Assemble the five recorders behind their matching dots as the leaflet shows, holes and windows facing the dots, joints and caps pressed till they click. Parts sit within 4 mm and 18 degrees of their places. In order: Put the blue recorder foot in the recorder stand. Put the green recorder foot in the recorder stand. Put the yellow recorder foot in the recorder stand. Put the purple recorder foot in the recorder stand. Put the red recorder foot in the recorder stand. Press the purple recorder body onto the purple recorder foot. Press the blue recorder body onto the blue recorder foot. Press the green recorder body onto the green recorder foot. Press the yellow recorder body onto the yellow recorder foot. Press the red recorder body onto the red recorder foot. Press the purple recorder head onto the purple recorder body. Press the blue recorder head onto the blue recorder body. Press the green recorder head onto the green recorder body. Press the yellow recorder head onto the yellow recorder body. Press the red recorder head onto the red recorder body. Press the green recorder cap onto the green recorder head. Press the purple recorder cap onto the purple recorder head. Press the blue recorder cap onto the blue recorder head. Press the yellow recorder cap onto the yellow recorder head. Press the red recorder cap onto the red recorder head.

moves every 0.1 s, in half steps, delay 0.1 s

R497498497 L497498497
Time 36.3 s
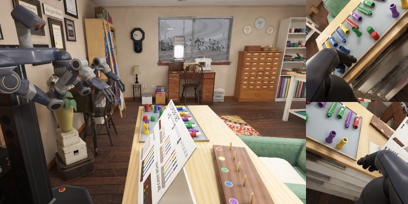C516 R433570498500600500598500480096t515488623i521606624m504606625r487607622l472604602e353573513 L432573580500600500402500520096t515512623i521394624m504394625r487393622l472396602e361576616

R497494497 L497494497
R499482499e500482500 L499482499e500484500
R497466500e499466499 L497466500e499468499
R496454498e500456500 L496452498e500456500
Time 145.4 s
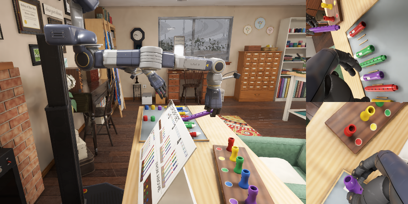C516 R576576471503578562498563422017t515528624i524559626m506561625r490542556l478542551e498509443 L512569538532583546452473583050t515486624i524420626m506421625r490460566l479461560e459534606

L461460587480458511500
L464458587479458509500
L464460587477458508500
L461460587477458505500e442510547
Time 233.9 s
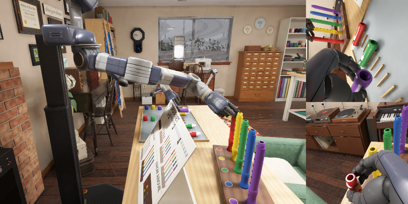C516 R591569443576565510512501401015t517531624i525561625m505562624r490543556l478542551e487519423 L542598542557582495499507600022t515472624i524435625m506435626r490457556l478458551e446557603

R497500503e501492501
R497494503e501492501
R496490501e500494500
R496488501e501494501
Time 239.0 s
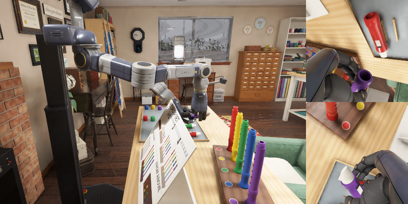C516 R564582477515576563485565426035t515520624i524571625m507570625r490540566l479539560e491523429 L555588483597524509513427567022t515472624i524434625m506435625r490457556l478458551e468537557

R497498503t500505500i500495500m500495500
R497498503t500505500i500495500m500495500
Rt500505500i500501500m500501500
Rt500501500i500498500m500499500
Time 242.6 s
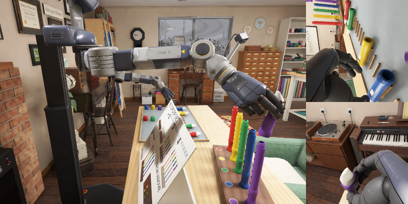C516 R579538364573568507506505400021t515528624i523564625m506564625r490542556l478542551e462509400 L541604597570572496499507600044t515483624i524424625m506424625r490460566l478461560e433553620

R496498504 L496500501
hold
R497498503499500501500 L497502500t500497500i500503500m500503500
R501504501500498508500 L499514501t500494499m500503499r500500499
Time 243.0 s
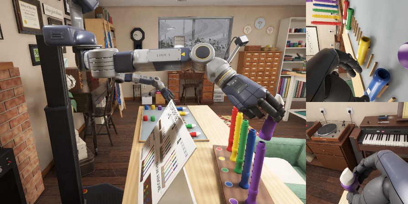C516 R579539364573568507505504400021t515528624i523564625m506564625r490542556l478542551e462509400 L541605598570572496499507600044t515483624i524424625m506424625r490460566l478461560e433554619

R504508499501498516500 L499528501t500497500m500503500r500501500e514500486
R503508500 L499536501t500493499i499504499m500503499r500500499l501500499
R497506503500500503500 L499538501t500501500i500501500m500499500r500500501l501500500
R493506501 L496528501i500499500m500499500
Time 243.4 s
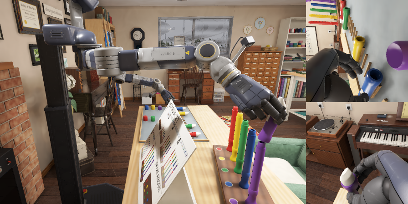C516 R580541363568573508506505400021t515528624i523564625m506564625r490542556l478542551e466508402 L541610598569572496499507600035t515478624i524428625m506428625r490460566l479461559e435554617

R493502501 L497516500
R491500503
R489500503500500497500
R486502503499500490500
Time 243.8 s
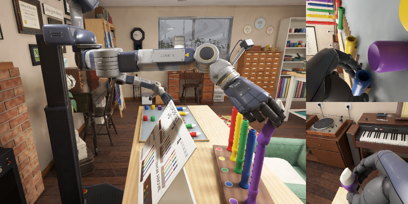C516 R579543364568573508506505400021t515528624i523564625m506564625r490542556l478542551e465509402 L541615598570572496499507600037t515479624i524427625m506427625r490460567l479461560e436555615

R484504504496500482500
R479504504495500477500 L496498501
R479506507495500474500
R486506505498500483500
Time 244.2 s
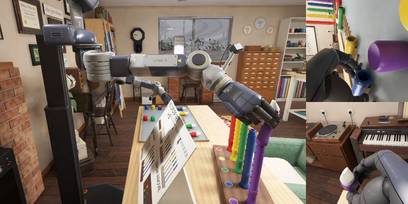C516 R576544364576565506506502400021t515528624i523564625m506564625r490542556l478542551e458512398 L541615598570572496499507600038t515479624i524427625m506427625r490460567l479461560e436555615

hold
hold
hold
hold
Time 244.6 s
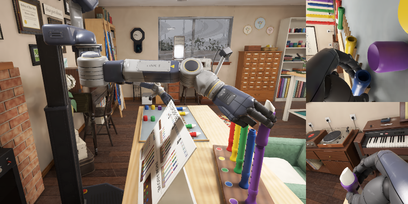C516 R575544364581559505506500400021t516528624i523564625m506563625r490542556l478542551e454515397 L541615598570572496499507600038t515479624i524427625m506427625r490460567l479461560e436555615

hold
hold
L500498500
Rt500523492i499488496m499489495r500501499
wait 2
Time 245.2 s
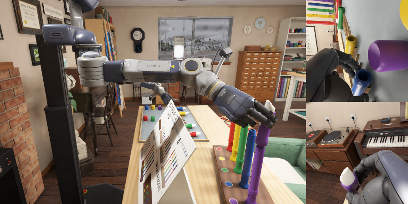C516 R575544364581559505506500400021t516528624i524564625m506564625r490542556l478542551e454515397 L541615598570572496499507600038t515479624i524427625m506427625r490460567l479461560e436555615

R496508501499500496500t501529489i498486495m499486493 L497500500t500496500i500505500m500504500
R491514503497500491500t502530488i497485495m499485493e490516498
R491518503e493510498 L497502500t500496500i500499500m500504500
R497520503 Lt500497500i500498500m500504500
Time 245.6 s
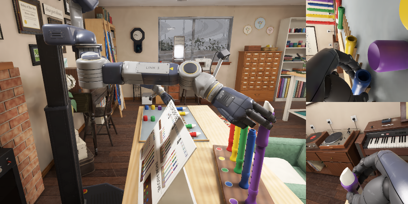C516 R575545365583556505506499400020t515528624i524564625m505563625r490543556l478542551e452517396 L541615598570572496499507600032t515476624i524429625m506430625r490460567l479461560e437555614

R500522503501500501500 Lt500497500m500504500
R501524501 Lt500497500m500504500
R501526499 L499498499t500497500m500499500
R501528499 L499494499t500497500m500499500
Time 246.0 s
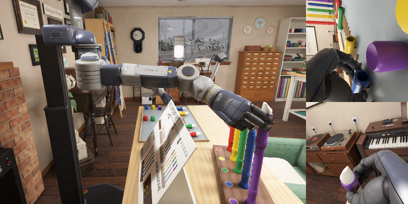C516 R574546365584554505507498400020t517528624i524564625m505563625r490543556l478542551e452518396 L541615598570572496499507600028t515473624i524426626m506433625r490460567l479461560e437556614

Rt499529489i498484495 L500490500t500496499i500504499m500503499r500500499
L501484499t501485496i499509498m500510497r500500497l500500498
R500514500 L500472497t502475491i498514497m500515494l500500497
R499506499 L500460497t502474489i498512497m499516493r500500497
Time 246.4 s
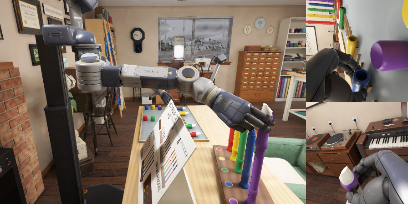C516 R574547365584554505507498400020t517528624i525564626m505563625r490543556l478542551e452519397 L541613598570572496499507600023t516470624i524431625m506433625r490460565l479461559e436555615

R499500499 L499448499t501477491i499510498m499516494r500500497l501499497e491480522
R499494499 L499442499t500483495i500507499m500513496r500500497e492476524
R497490500 L497452500r500500497l501499498
R496488501 L496466501t500483494i499507498r500500497l500500498
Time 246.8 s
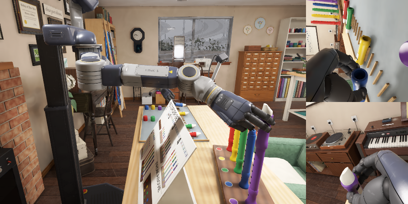C516 R575546365583555505506499400020t515528624i525564626m505563625r490543556l478542551e452517396 L541603598570572496499507600020t517468623i523432625m506434626r490460561l479460555e433552620

L496482501l500500498
Lr500499497l500500498
L497498500
R497496500
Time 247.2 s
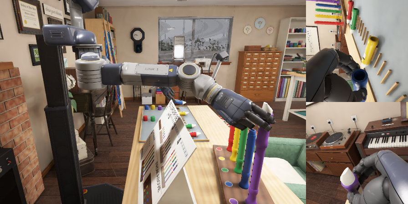C516 R575545365583556505506499400020t515528624i525564626m505563625r490543556l478542551e452517396 L541599598569572496499507600021t516469624i523433625m507434626r490460558l479460553e433551621

Rt501523492i497488496m501489495 L499496499r500499499l500499499
R496500501t500508498i499496499m500496499 L500488483
R497504503t500499500i500501500m500501500 L504478463504502496500
R496504501t500498500i501502500m499502500 L504478438513508490500r499499499l500499500
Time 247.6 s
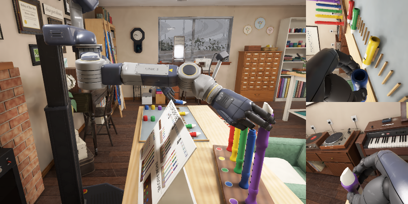C516 R575545364583556505506499400021t515528624i524564626m506564625r490543556l478542551e452517396 L542597596570572496499507600021t516469624i523433625m507434626r490459557l479459551e433551621

Rt500498500i500503500m500503500 L506482417522514485500e511492497
R494496500t500497500i500504500m500504500 L511484401526518481500e521488493
R493492501t500490500i500511500m500511500r500498504l500499504 L512486394529520478500e530488488
R482478501t500486500i500515500m501515500r500499503l500499503 L512490391529520478500t499482494r500499500e539488482
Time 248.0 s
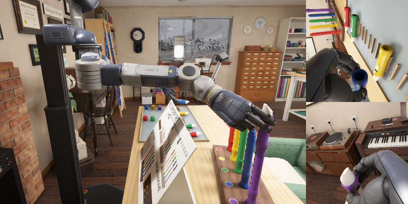C516 R574546364583556505506499400028t515525624i525568626m505567625r490543556l478542551e452517396 L544593579576565499508492599021t516469624i523433625m507434626r490458556l478458551e435549621

R467462504r500498506l501498506 L512490391529520478500t499480493m499513494e546482478
R454458525501500501500i499505500r500499504l501499503e462474486 L511490393529520478500t500477492i499508498m499515494e553476471
R451466550506500506500l500500503e465472489 L511490393529518478500t501475490i499510498m499516493e557472464
R466490580512498516500t501500500r500500502l500500502e489472497 L511492393529518478500t501473489i499510497m499517492e560472456
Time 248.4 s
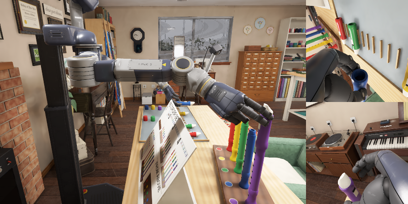C516 R568540366583556505506500400055t514511624i524582626m506582625r490540562l478539556e446514394 L548591554586551500520467592020t516469624i523433624m507434626r490457556l478458551e445545616

R484514604521498524500r500500502e518474505 L512494394527520479500e561474445
R496526614523500527500r500500502e541478511 L515494394527520479500t501474489e558476436
R499530615525500529500r500500502l501500501e548484515 L515494394529520478500
R498532613523498530500r500500502e558490520 L512494394529520478500
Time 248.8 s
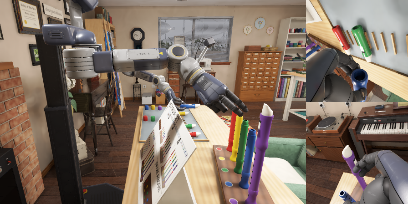C516 R564542387574566513505514401056t515511624i524582626m506582625r490540564l478539558e447508394 L551589530593537496525445579020t516468624i524433624m506434625r490457556l478458551e458539604

R496532614523498530500e562492524 L511492396529518478500
R498532613525498529500e566498528 L509492405526516481500
R499534612523500527500e569504534 L506496419522514485500
R500532613523500527500e566508537 L505494439513510490500
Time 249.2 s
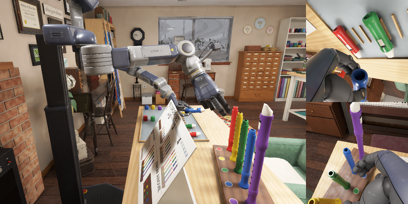C516 R563550411558577527501532405056t515511624i524582626m506582625r490540566l479539559e459507399 L555588507597523489525425562020t516468623i524433624m506434625r490457556l478458551e467535586

R500534613525498529500e570510544 L502496459504504496500
R502534612525498529500 L500494480
R501536610523500527500 L497498494t499481493i499506498m499514494l500500499
R499536609523500527500 Lt499483495i499506499m499513495
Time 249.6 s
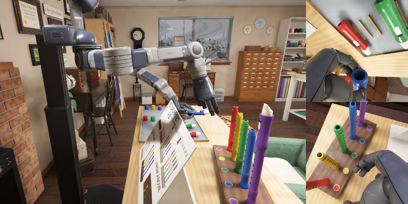C516 R564558436541581542492549413056t515511624i524582626m506582625r490540566l479539559e473509408 L556587496597519486524421556020t516468623i524433624m506434625r490457556l478458551e469535576

R501536608522500529500e562522565
R501538608523500527500e557522568 Lt499483494
R502540606522498526500e554522573
R501538596519498523500
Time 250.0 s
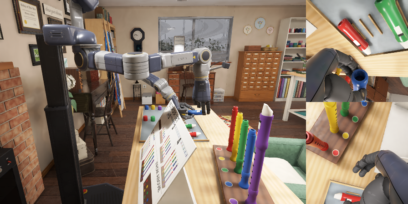C516 R564566461524579556480561423056t515511624i524582626m506582625r490540566l479539559e486514420 L556587496597519486524421556021t516469624i523433625m505434626r490457556l478458550e469534576

R500534581517500520500
R499528559511500512500
R498520541
R500510520
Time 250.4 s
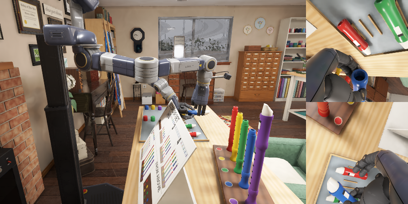C516 R564574479512574566471566431056t515511624i524582626m506582625r490540566l479539559e494519434 L556587496597519486524421556021t515469624i523433625m505434626r490457556l478458550e469534576

hold
hold
R496498501
hold
hold
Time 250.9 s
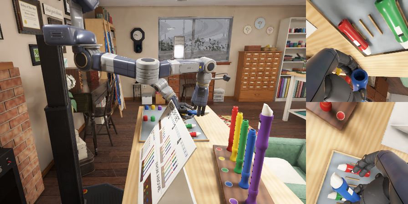C516 R565576482512574566471566431056t515511624i524582626m506582625r490540566l479539559e495520435 L556587496597519486524421556021t515469624i523433625m505434626r490457556l478458550e469534576

hold
hold
L494498503
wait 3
R498510510502502496500t500505500i500496499m500495500
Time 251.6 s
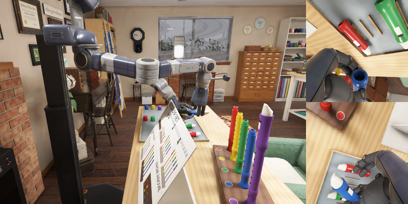C516 R565576482512574566471566431056t515511624i524582626m506582625r490540566l479539559e495520435 L556587496597519486524421556021t515469624i523433625m505434626r490457556l478458550e469534576

R498522518503504494500
R498528524503504494500t500505500i500495500m500495500
R502526526t500504500i500495500m500495500
R501520521t500504500i500495500m500495500 L497498503
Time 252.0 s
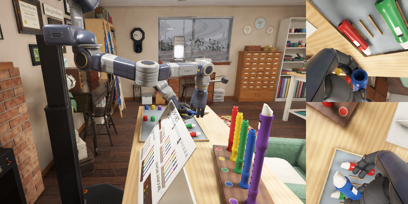C516 R565580485516572567472569433046t515516624i524578625m506577625r490540566l479539559e494523435 L556587496597519486524421556021t515469624i523433625m505434626r490457556l478458550e469534576

R498512516t500504500i500495500m500495500e507500516
R497508511t499504500i500495500m500495500
Rt499504500i500495500m500495500
R497500503t500504500i500495500m500495500
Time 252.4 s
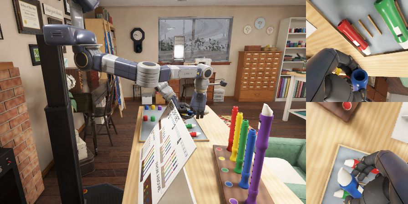C516 R566584489516572567472569433035t515521624i524571625m506571626r490540566l479539559e495524438 L556587497597519486524421556021t515469624i523433625m505434626r490457556l478458550e469534576

R497500503t500504500i500495500m500495500
Rt500504500i500495500m500495500
Rt500504500i500495500m500494500
Rt500501500i500499500m500499499
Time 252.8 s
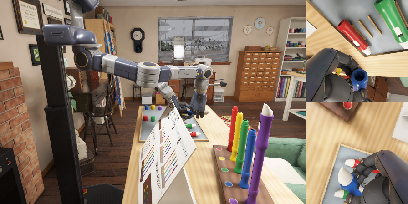C516 R566584489516572567472569433025t515525624i524565625m506565626r490540566l479539559e495524438 L556587496597519486524421556021t515469624i523433625m505434626r490457556l478458550e469534576

Rt501509498i499497499m500496498r500500499
Rt502518495i499493497m500492496r500500497l500500497 Lt499487496i500504499m500509496
Rt502523492i498489496m500489495 Lt500496499i500501500m500503499
Rt502522493r500500497 Lt500501500i500499500m500499500
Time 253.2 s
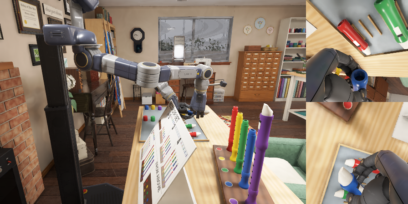C516 R566584489516572567472569433022t515526624i524564625m506564625r490540565l479539558e495524438 L556587496597519486524421556021t515469624i523433625m505434625r490457556l478458550e469534576

Ri498489497m499488496r500500497l501501498 L494498503t500502500i500498500m500498500
Rl501501498 L493500504t500503500i500497500m500497500
Rr500500497l501501498 L493500504t500504500i500496500m500496500
R499494499m500488495l500500498 L490500504t500509500i500492500m500492500r500502503l501502504
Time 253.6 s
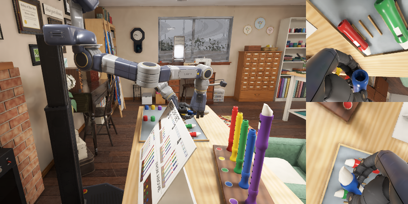C516 R566584489516572567472569433021t515527624i523564625m506564626r490540561l479540555e495524438 L556587497597519486524421556026t515472624i523431625m505432626r490457556l478458550e469535577

R500478489r500501497l500500498 L477502511t500508500i500495500r500501503l500501503
R499460476 L463504519499498501500t500506500r500502507l501502505
R494436465t501522493r500501498l500501498 L457502525491492508500m501498499r500500504
R487418454500500497500e487464463 L458500523481486518500r500500504l500500502
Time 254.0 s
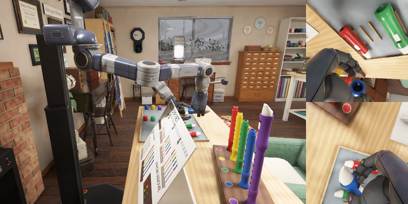C516 R567580486516572567472569433021t515527624i523564625m506564626r490541558l479541553e495522437 L552588499597520487524421557042t515481624i524424625m505424626r490459560l478460554e468536581

R481406443496500490500e477456447 L467502521474480525500r500500502l500500502
R479402437489502483500r500501499e469452441 L476504521470476526500i500499500r500500502
R480404433486504480500e466452444 L481506524468476528500r500500502
R480406433485504478500e463450450 L487508527467476529500l501500502
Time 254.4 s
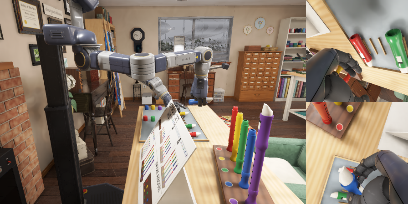C516 R564561474522574564477568430021t515527624i523564625m506564626r490542557l478541551e489513425 L545589504594535495527437573043t515482624i524424625m506423625r490459564l478461557e464540588

R482410432483504480500e460452455 L491514528468474530500r500501501
R484410429483504480500e458456460 L495512527468474530500
R486414422483506480500e461458465 L497516523467476529500
R488418418482506478500e462466470 L498524518467476529500
